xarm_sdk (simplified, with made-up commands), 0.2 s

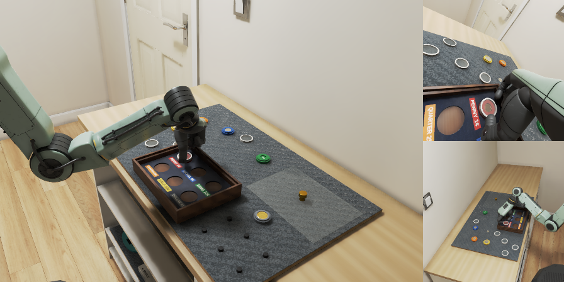R 548 -170 52, 0 0 -100, 80 60 0, 25, tips 22 25 129, 23 87 131, 8 52 87, -14 48 78. Base. Camera -34 -903 674, 58 62 -52, 74 -67 1
arm.set_servo_cartesian([547.7, -169.5, 51.6, -180.0, 0.0, 127.2])
arm.set_gripper_position(182)
arm.move_thumb(21.8, 25.5, 128.9)
arm.move_index(22.6, 86.5, 130.5)
arm.move_middle(8.2, 51.9, 86.6)
arm.move_ring(-13.6, 48.4, 77.7)
base.move(0.0, 0.0, 0.0)

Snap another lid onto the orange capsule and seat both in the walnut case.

arm.set_servo_cartesian([546.5, -152.6, 70.5, -180.0, 0.0, 125.2])
arm.set_gripper_position(193)
arm.move_thumb(21.8, 24.5, 128.9)
arm.move_index(21.6, 88.5, 130.5)
arm.move_middle(8.2, 52.3, 88.9)
arm.move_ring(-13.6, 48.2, 78.9)
base.move(0.2, 0.0, 0.0)
